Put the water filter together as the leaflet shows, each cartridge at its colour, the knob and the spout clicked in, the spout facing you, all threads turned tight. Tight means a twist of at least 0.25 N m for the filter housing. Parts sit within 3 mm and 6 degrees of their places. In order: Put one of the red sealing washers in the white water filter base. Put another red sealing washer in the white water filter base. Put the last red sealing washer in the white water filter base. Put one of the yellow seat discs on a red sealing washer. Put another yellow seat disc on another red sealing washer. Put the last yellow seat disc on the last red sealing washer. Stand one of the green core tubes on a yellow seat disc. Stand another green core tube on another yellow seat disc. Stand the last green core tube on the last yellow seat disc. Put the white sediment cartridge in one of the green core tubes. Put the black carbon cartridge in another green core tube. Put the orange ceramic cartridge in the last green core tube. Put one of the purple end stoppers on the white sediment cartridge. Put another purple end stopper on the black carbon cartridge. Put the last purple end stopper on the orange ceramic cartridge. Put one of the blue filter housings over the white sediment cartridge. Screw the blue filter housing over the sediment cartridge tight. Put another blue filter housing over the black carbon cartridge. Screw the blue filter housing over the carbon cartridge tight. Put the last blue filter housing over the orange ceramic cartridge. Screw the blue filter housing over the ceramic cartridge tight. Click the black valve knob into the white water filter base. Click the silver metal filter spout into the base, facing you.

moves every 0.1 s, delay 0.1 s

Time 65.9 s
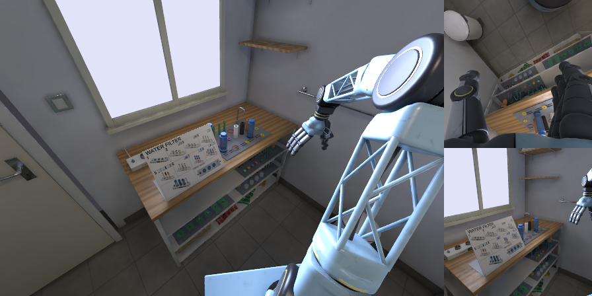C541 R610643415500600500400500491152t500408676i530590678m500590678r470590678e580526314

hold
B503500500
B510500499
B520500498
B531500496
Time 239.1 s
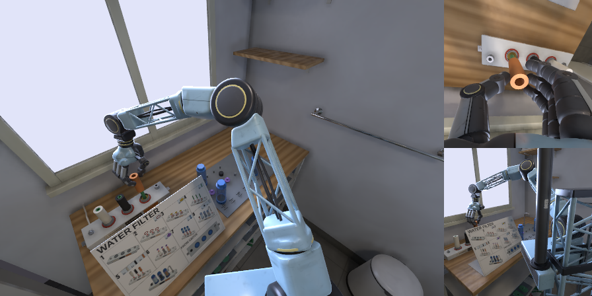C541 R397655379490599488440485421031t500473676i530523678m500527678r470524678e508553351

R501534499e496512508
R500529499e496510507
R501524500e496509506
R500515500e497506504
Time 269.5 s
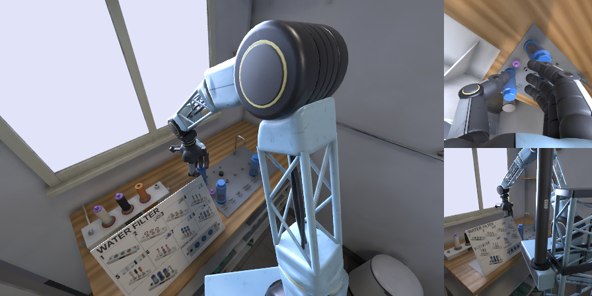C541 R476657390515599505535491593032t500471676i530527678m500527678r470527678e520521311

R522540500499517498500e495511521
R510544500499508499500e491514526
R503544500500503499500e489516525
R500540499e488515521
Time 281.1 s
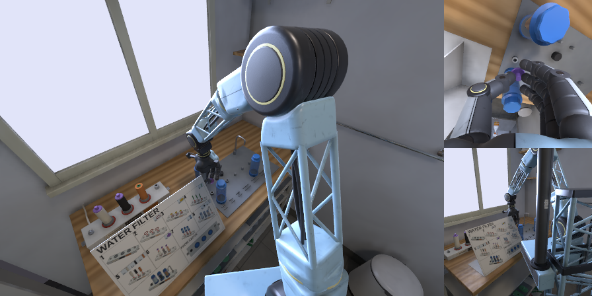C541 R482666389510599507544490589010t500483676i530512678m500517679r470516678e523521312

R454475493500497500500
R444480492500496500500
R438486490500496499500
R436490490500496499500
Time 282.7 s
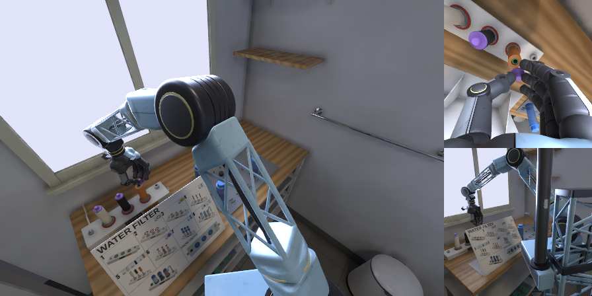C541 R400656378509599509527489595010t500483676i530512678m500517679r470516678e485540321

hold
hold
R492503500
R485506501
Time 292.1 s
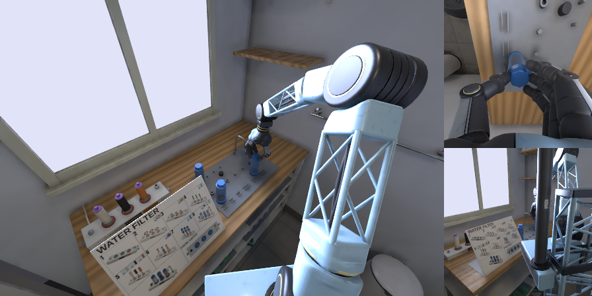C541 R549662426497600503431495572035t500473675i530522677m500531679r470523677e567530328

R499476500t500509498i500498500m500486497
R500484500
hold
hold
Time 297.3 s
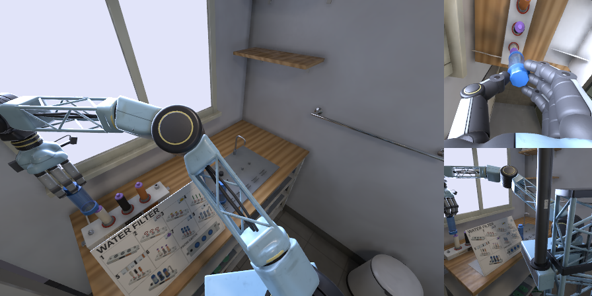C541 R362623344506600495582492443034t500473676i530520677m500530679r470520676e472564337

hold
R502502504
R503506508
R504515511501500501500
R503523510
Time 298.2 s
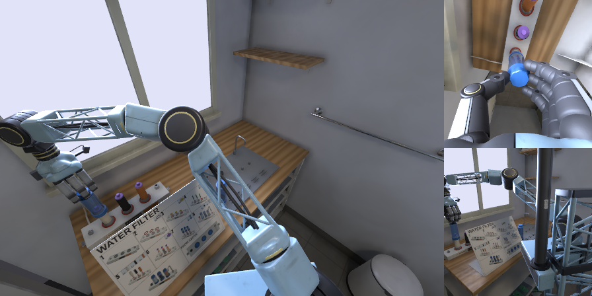C541 R363640348506600496582493443034t500473676i530520677m500530679r470520676e474567341

R501532500e500512510
R501520500
R500508500
hold
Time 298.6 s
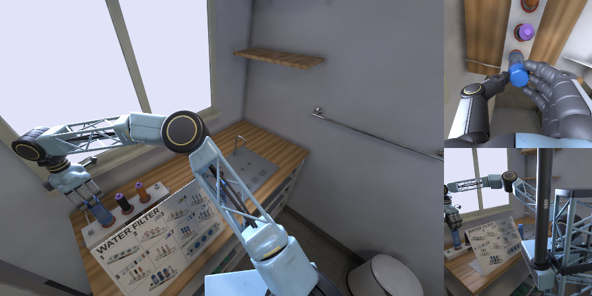C541 R363652348506600496582493443034t500473676i530520677m500530679r470520676e474572345

hold
hold
R501501499
R501503499
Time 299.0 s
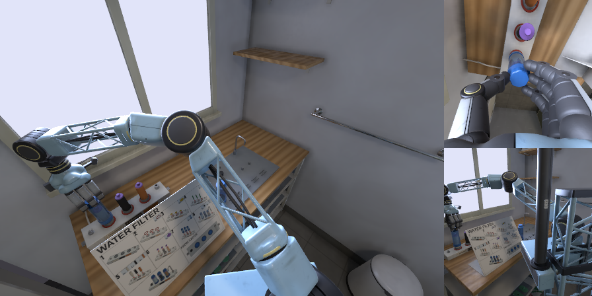C541 R363652348505600496582493443034t500473676i530520677m500530679r470520676e474572345

R501507500
R500509501
R500509500
R500506500500502500500
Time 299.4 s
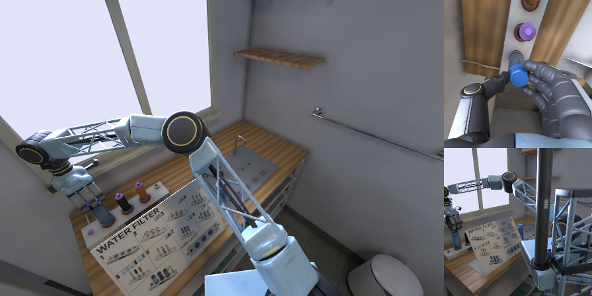C541 R363655348506600496582493443034t500473676i530520677m500530679r470520676e474573346

R501503500500511500500
R501501500500523500500
R502500501501535500500
R502500501501543500500
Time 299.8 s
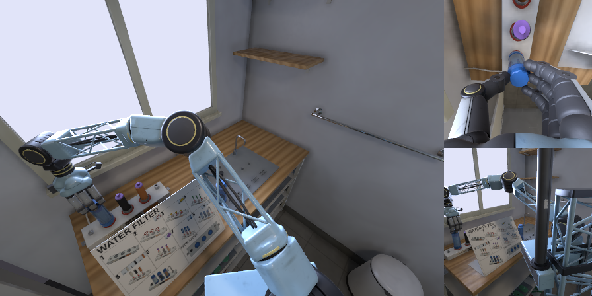C541 R363657348504600495563494422034t500473676i530520677m500531679r470520676e474571345

R502500501500547500500e505488495
R502500501500548500500
R502500501500548500500
R502499499500548500500
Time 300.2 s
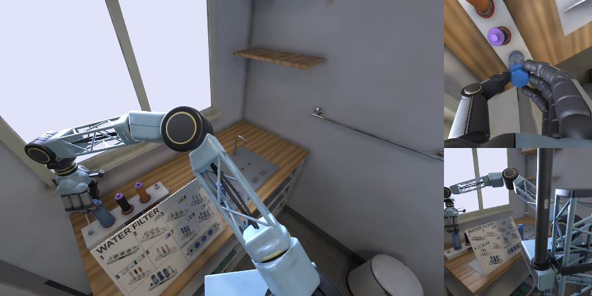C541 R364657348501600494509494401034t500473676i530520677m500531679r470520676e475567343

R502499499500547500500
R502500499500547500500e504484489
R502499499500547500500
R502499499500548500500
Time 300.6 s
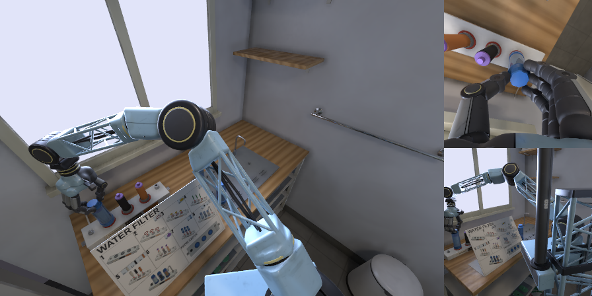C541 R364657348496600495439493421034t500473676i530520677m500531679r470520676e477559337

R501499499501547500500
R501499498501546500500
R501500498500545500500
R500499498500545500500
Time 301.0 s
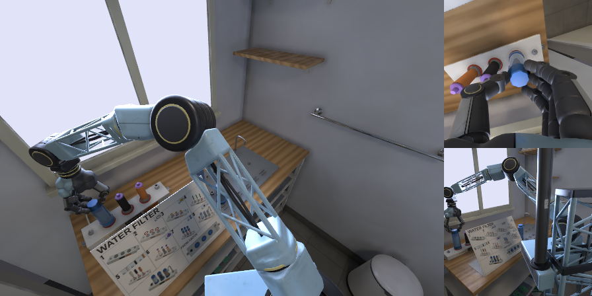C541 R365657348494600498406494467034t500473676i530520677m500531679r470520676e477554331

R500499498500546500500
R500499498501546500500
R500500498500546500500e494493482
R499499498500546500500
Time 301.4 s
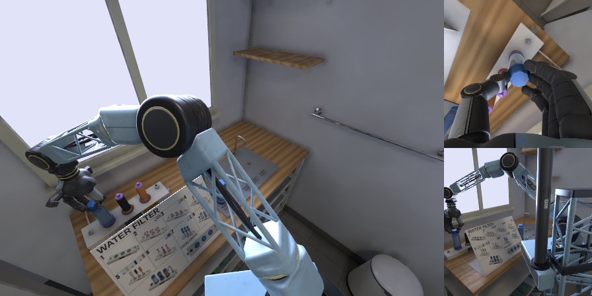C541 R365657347494600502405494531034t500473676i530520677m500530679r470520676e474549322

R499499499500546500500
R499500499501547500500
R499499499501547500500
R499499499501548500500
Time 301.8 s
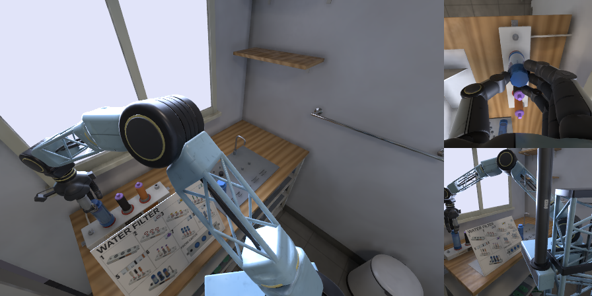C541 R364657347497600506451493587034t500473676i530520677m500530679r470520676e470546312

R499500499500548500500
R499499499500547500500
R499499500500547500500
R499499500501548500500
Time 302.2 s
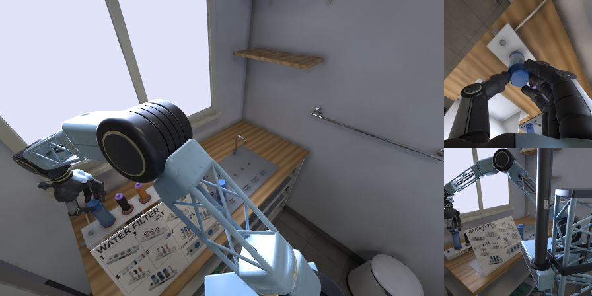C541 R364657347500600506507494600034t500473676i530520677m500530679r470520676e466547307

R499499500501549500500
R499499501501549500500e489506490
R499499501500549500500
R499499501500550500500
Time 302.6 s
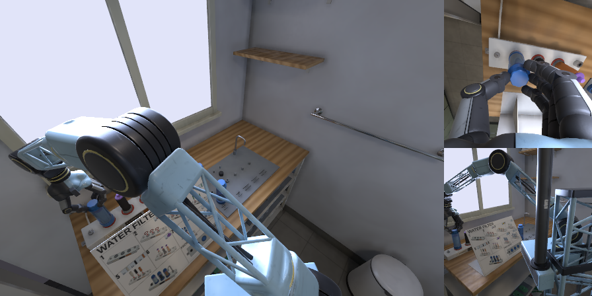C541 R363657347505600505575494566034t500473676i530520677m500530679r470520676e460549301

R500499501500550500500
R500499501501549500500
R500499501500545500500
R500499501500538500500
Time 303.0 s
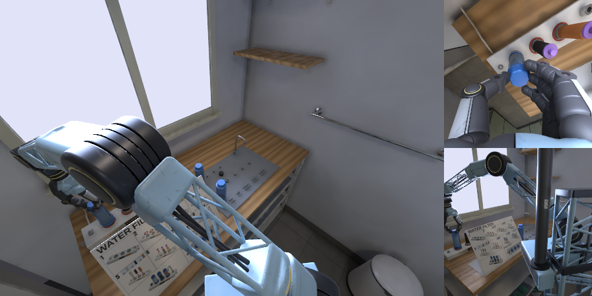C541 R363657348506600501600494504034t500473676i530520677m500530679r470520676e456552297

R501499500500526500500
R501499500500512500500
hold
hold
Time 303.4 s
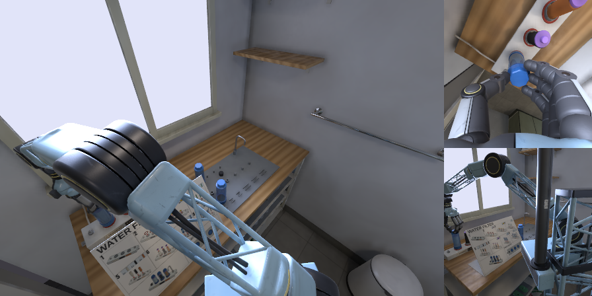C541 R363657348506600499598494480034t500473676i530520677m500530679r470520676e455552296

Rt500506498m500488496
R501499499500499500500t500502499m500496499
Rt500499500m500501500
R501500500500498500500i500501500r500501500
R502500500i500502500m500501500r500502500
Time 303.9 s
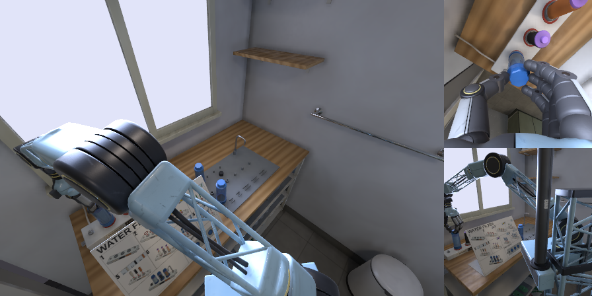C541 R363657348506600499598494481037t500471676i530520677m500531679r470520676e455552296

R502500500500498500500t500499500m500501500
R502500500500498500500t500497500i500504500m500503500r500504500
R502500500500496500500t500493500i500509501m500506500r500508501
R501500500500487500500t500490499i500512501m500507499r500512501
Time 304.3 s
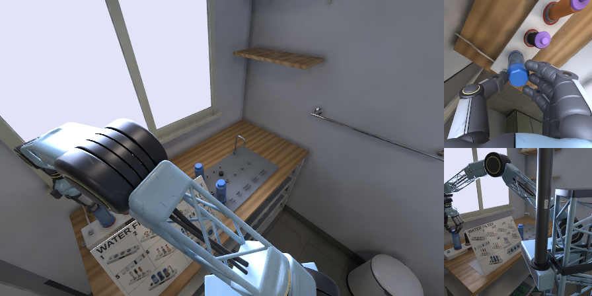C541 R364657348506600499599494485043t500468677i530524677m500534679r470524676e456551296

R501499500500476500500i500511501m500503499r500510502
R501500500500464500500t500497499m500500499r500507501
R501500500500455500500m500498500
R500500500500451500500r500502500
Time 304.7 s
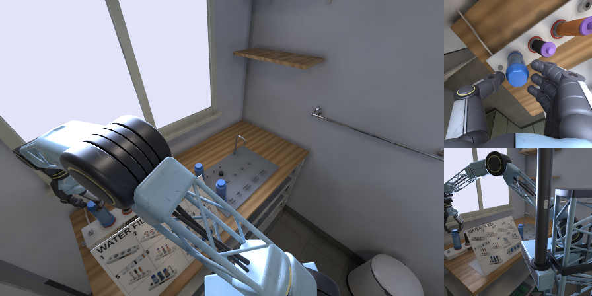C541 R364657348506600502595494531052t500461676i530534678m500537678r470534678e458550299

R500499500500450500500t500501500
R500499500500451500500t500501500m500499499
R501499499500451500500
R501500499500452500500e512495515
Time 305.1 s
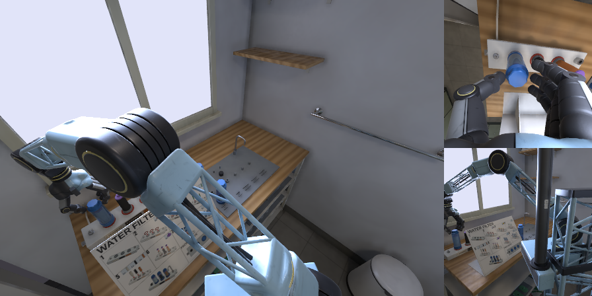C541 R364657348503600506552493585050t500462676i530534678m500535678r470535678e462548303

R501500500500452500500
R501500500499453500500
R501500500499453500500
R500499500500453500500
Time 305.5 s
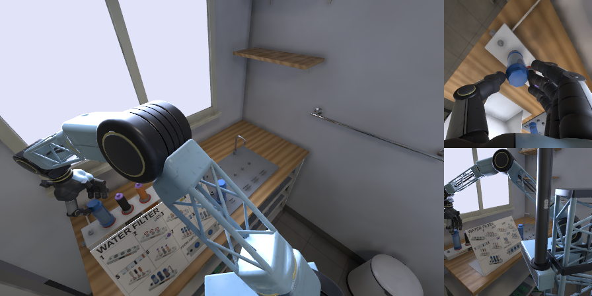C541 R364657347500600507496493600050t500462676i530534678m500535678r470535678e465547307

R501499500500452500500
R501499500499453500500
R501500501499454500500
R501500501499454500500
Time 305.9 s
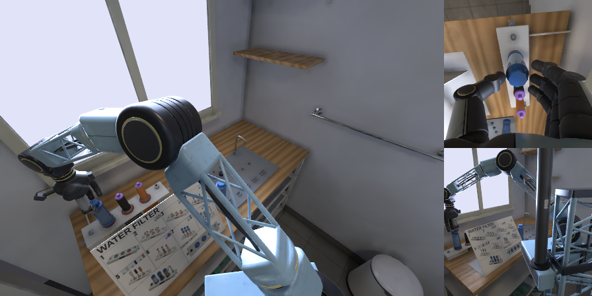C541 R364657348496600505429494570050t500462676i530534678m500535678r470535678e471547316

R500500500500454500500
R500500500500454500500
R501500500499454500500e509509524
R501500501499454500500
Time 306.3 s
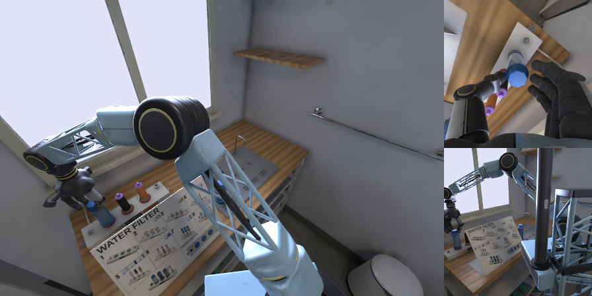C541 R364657347494600502402494520050t500462676i530534678m500535678r470535678e473549321

R501500501499455500500
R500500500500455500500
R500500500500454500500
R501500501500454500500
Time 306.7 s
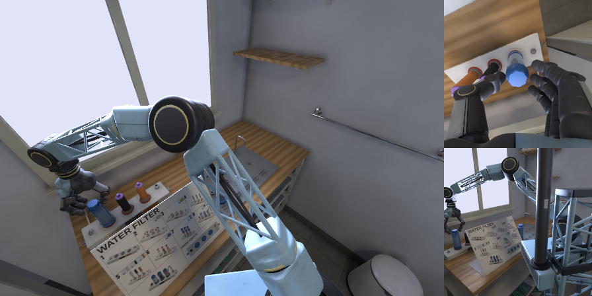C541 R364657347495600497414494450050t500462676i530534678m500535678r470535678e476555332

R500500501499453500500
R500500500499453500500e501519519
R500500501500453500500
R500500500500452500500
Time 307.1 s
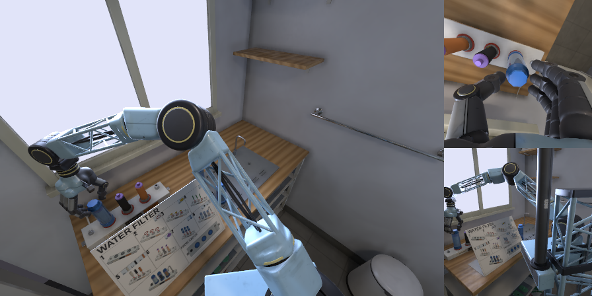C541 R364657348498600494463494407050t500462676i530534678m500535678r470535678e477562339

R500500499500452500500
R500500500500452500500
R500500500500453500500
R499500500500453500500e496517510
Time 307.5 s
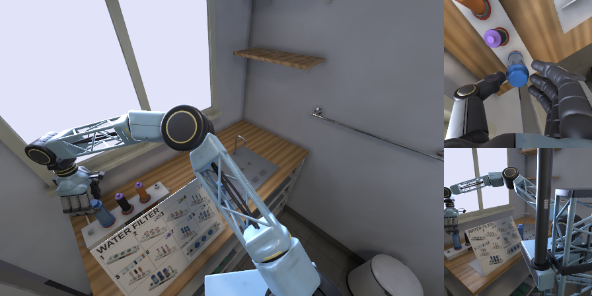C541 R364657348502600494529494405050t500462676i530534678m500535678r470535678e476567343

R500500500500452500500
R500501500500455500500
R500499499500462500500
R500500499500472500500
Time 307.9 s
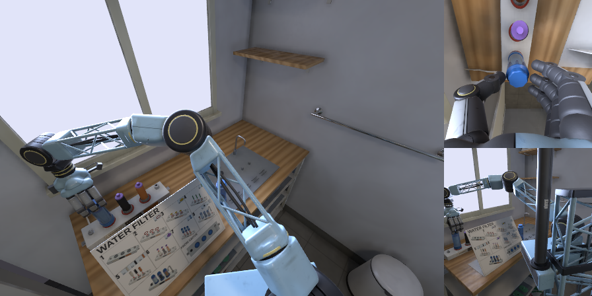C541 R364657348505600496576494435050t500462676i530535678m500535678r470535678e475572346

R500500500500485500500
hold
hold
hold
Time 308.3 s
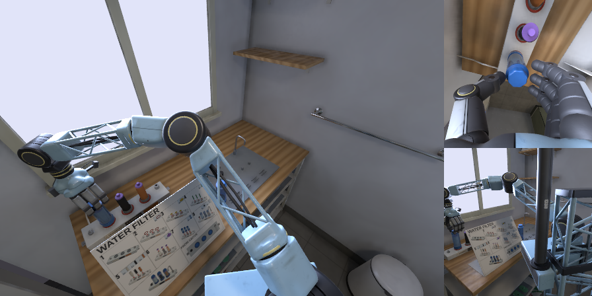C541 R364657347506600497587494451050t500462676i530535678m500535678r470535678e474574347

R500500501500501500500t500502500i500498500m500498500r500498500
Rt500506500i500494500m500495500r500494500
R500500501500502500500t500509500i500491500m500491500r500491500
R500499500500502500500t500503500i500501500m500499500r500499500
R499499500500502500500t500504499i500499500m500499500r500499500
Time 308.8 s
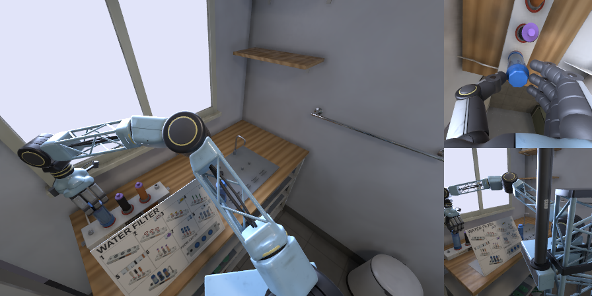C541 R364657348506600497586494449039t500468676i530528678m500530678r470529678e474574346

R499500500500503500500t500506498i500498499m500497499r500498499
R500500501500513500500t500512497i500492499m500493499r500493499
R501500501500524500500
R501499501500536500500m500492499e503493498
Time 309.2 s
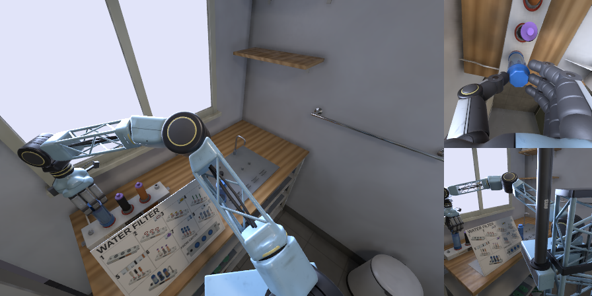C541 R363657348505600497582494443036t500472675i530527677m500531678r470527677e474573346

R501500501500544500500t500508498i500497500m500491499r500497500
R502500501500547500500t500508498i500498500m500490498
R502499500500548500500t500508498i500498500m500489498r500498500
R502500499500548500500i500498500m500488498r500498500
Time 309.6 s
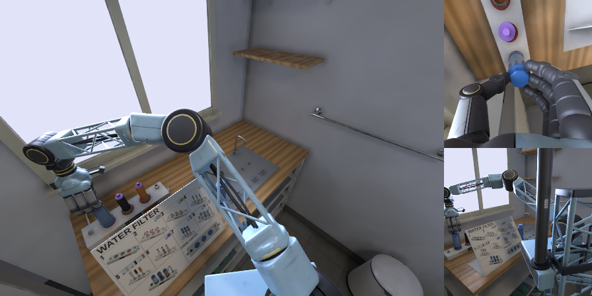C541 R363657348503600494538494408034t500474675i530522677m500531678r470522677e475570344

R502500499500547500500t500509498e505485491
R501500499501546500500
R501500499501546500500
R501500499500546500500t500510497i500499499m500487497r500498499
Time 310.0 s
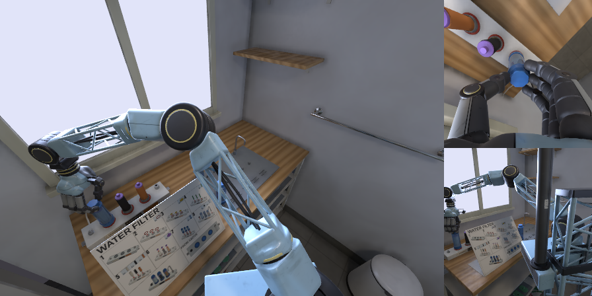C541 R364657348498600494465494407034t500474675i530520677m500531679r470521677e477561338

R501500499500546500500
R501500499500546500500
R500500499501546500500e499485484
R500500499500546500500
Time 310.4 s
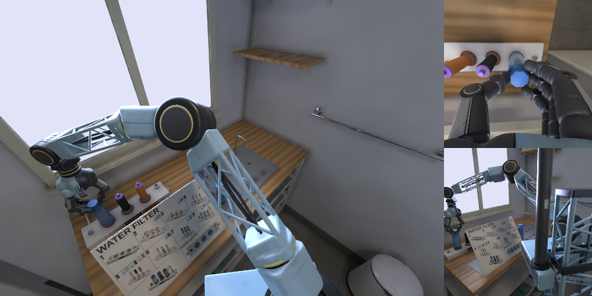C541 R365657348495600496420494440034t500474675i530519676m500531679r470519676e477556334

R500500499500546500500
R500500499500546500500
R499500499501546500500
R499500499501546500500
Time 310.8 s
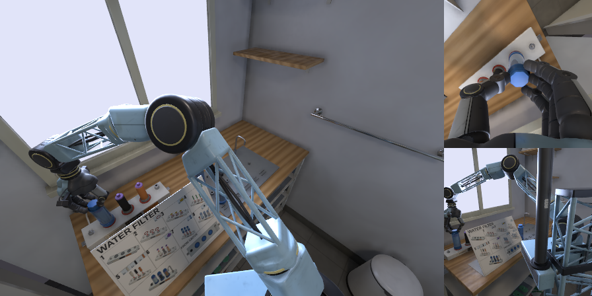C541 R365657347493600500401493509034t500474675i530519676m500531679r470519676e475550324

R499500499501546500500
R499500500500546500500
R499500500500546500500
R499500500500547500500
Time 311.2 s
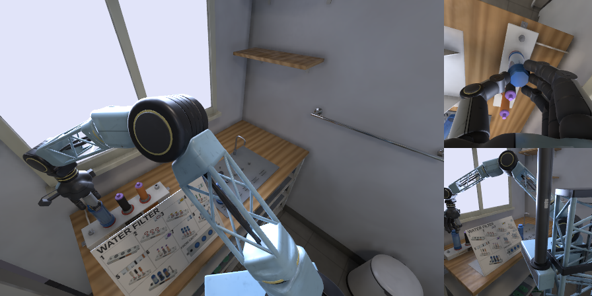C541 R364657347495600504426493567034t500473675i530519676m500531679r470519676e471547315

R499500500500547500500e489501483
R499500500500548499500
R499500501500548499500
R499500501501548500500
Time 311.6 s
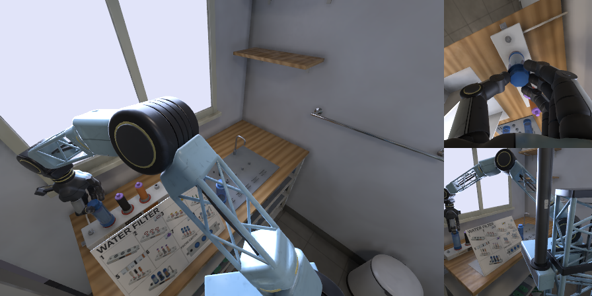C541 R364657347499600506484494599034t500474675i530519676m500531679r470519676e466547308

R499500501501548500500
R499500501500548500500
R499500501500548500500
R500500501500548500500
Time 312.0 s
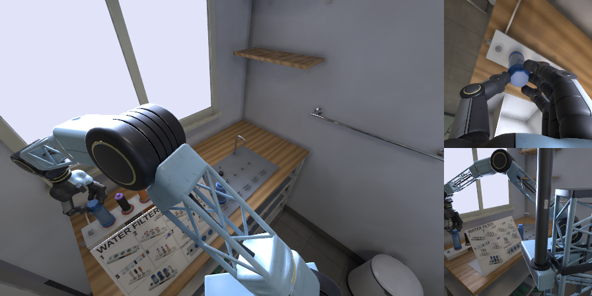C541 R363657347503600506550494587034t500473675i530519676m500531679r470519676e462549302

R500500502500549499500
R500500502500550500500e490506493
R501500502501550500500
R501500501501548500500
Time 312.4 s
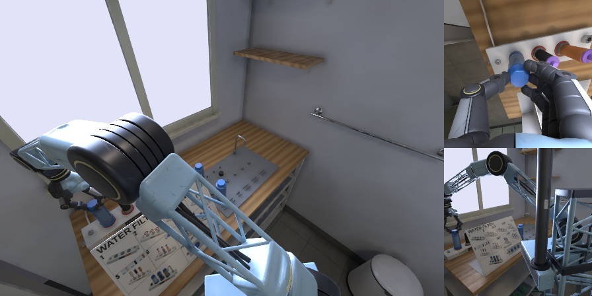C541 R363657348506600502594494534034t500473675i530519676m500531679r470519676e457551299

R501500501500541500500
R501500501500532500500
R501500501500518500500
hold
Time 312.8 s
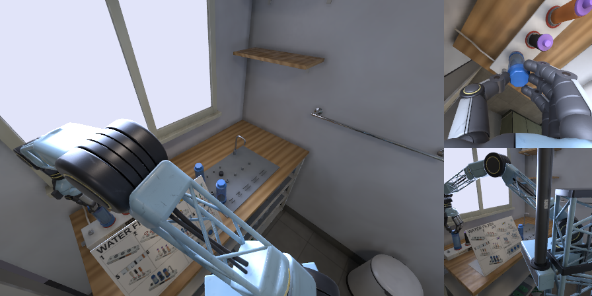C541 R363657348506600499598494481034t500473675i530519676m500530679r470519676e455552296

hold
Rt500510497m500488497
R501500499500499500500t500505499m500494499
R501500499500498500500t500499500m500500501
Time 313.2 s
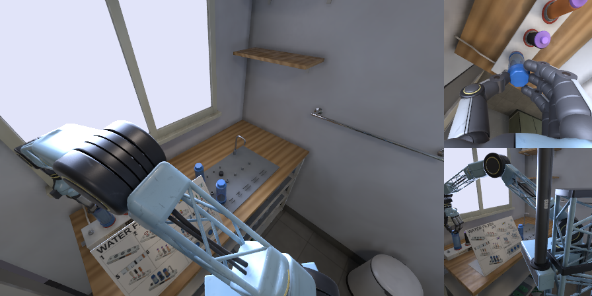C541 R363657348506600499598494480034t500473675i530519676m500530679r470519676e455552296

R502500499i500501500m500501500r500501500
R502500499500498500500
Rt500500499i500502500m500501499r500502500
R502500500500496500500t500499500i500503500m500502500r500503500
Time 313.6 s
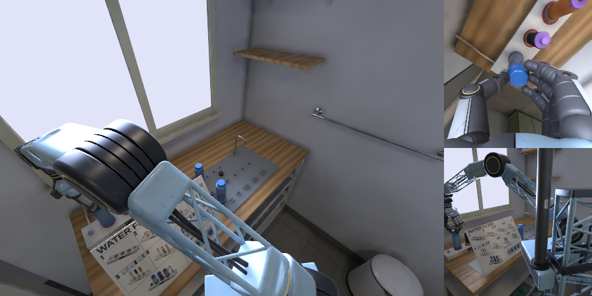C541 R364657348506600500598494482038t500470676i530520676m500531679r470520676e456552296

R502500500500487500500t500496500i500507501m500505500r500507501
R501500499500475500500t500492500i500512501m500507500r500512501
R501500499500463500500t500491500i500511502m500504500r500512502
R500500500500455500500t500494500i500508501m500501499
